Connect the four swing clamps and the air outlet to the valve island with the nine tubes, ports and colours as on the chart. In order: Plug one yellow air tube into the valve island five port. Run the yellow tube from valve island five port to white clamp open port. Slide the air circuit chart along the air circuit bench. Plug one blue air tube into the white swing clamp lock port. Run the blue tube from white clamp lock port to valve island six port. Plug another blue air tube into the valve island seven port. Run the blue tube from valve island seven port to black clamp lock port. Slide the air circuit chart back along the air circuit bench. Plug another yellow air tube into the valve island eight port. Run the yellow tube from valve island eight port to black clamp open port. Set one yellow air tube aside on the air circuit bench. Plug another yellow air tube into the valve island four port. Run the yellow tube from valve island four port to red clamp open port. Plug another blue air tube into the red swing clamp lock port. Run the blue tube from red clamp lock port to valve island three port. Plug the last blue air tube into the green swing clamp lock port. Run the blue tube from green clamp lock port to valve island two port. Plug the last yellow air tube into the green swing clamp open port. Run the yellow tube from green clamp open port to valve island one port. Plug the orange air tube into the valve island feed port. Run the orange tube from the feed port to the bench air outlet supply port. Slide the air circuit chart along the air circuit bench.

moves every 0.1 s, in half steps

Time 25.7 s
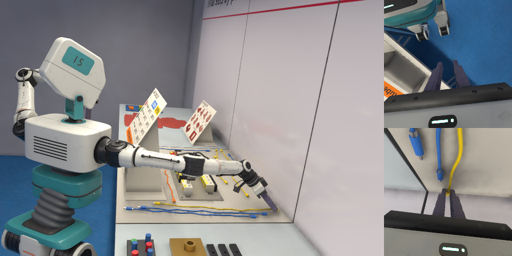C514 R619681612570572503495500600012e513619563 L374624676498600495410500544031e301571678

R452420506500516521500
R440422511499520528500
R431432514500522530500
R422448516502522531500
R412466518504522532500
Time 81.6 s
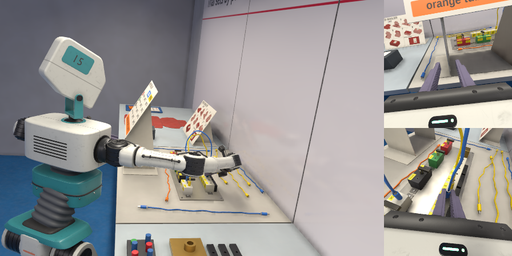C514 R539670672464557574590500543013e514620567 L403664761595524518519500402044e292639690

R500498500500500500508
hold
hold
R503498497
R508484485
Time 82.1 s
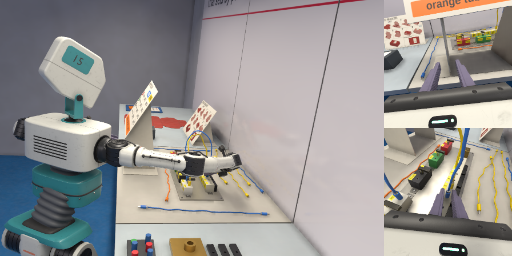C514 R539670672464557574590500543021e514619567 L403664761595524518519500402044e292639690

R516468469498498499500
R527464454494496498500
R537468442490492496500
R549480429484488491500
R553488421478484486500
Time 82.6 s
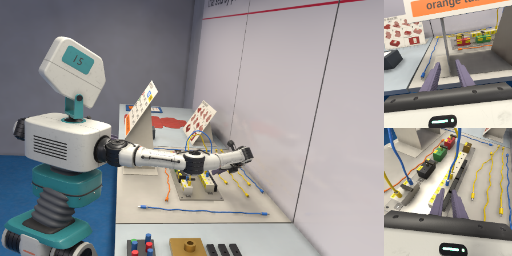C514 R550661656463566566587500550021e514618566 L403664761595524518519500402044e292639690

R538490432472484483500
R518490449470486482505
R503490463469490481500
R497490470470492479500e497476497
R495490472470492479500
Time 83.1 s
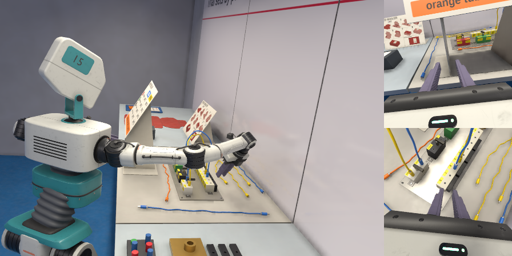C514 R553659644470586541581500558026e514612570 L403664761595524518519500402044e292640690

R497488470470490479506
R504492471472488478500
R511494472474486478500
R519496472476482479500
R529500470477478480500
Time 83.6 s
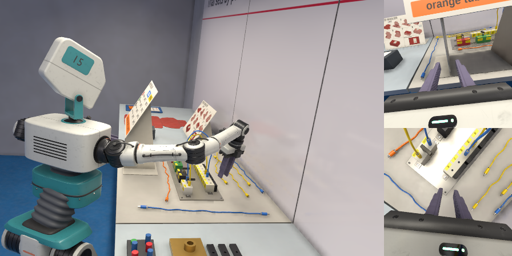C514 R556657636486598516572499569032e514608573 L403664761595524518519500402044e292640690

R541506469479476482500
R549510471483474483500
R555514474486470482500
R561518473489468482500
R565520472490468484500
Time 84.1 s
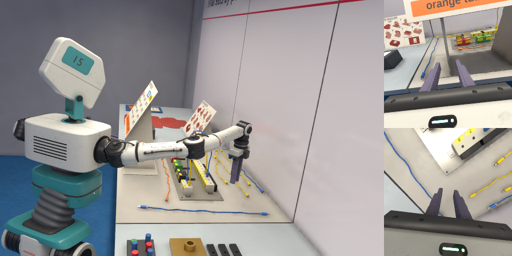C514 R570660628500600500551500586032e514606580 L403664761595524518519500402044e292640690

R567524466489470482500
R570526463490472478500
R571530459491472476500
R569532452493474475500
R568536450493476475500
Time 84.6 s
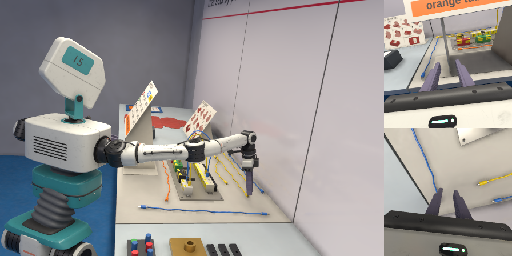C514 R589668617520598494527500596032e514609578 L403664761595524518519500402044e292640690

R566536449496478475500
R563536449496480475500
R554532454496484478500
R539524465497488482500
R521512482
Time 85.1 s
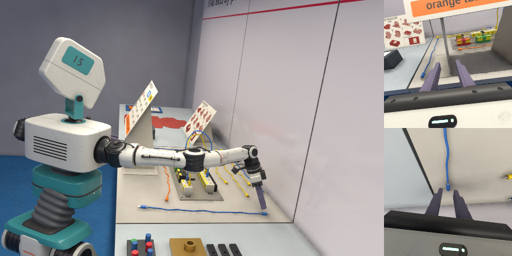C514 R603676605539592495512500599032e514615566 L403664761595524518519500402044e292640690

R508504494501498496500
hold
R499500502500500500500
R500502500
R502520501
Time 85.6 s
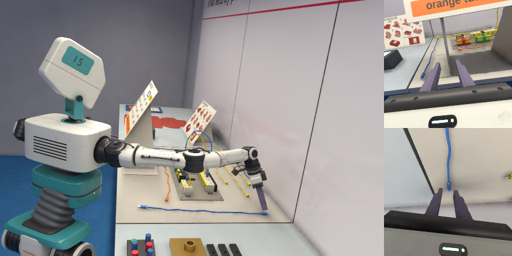C514 R603677605540591495511500599032e514615565 L403664761595524518519500402044e292640690

R503538500
R503542500
R502534501
R500522500
R500510500
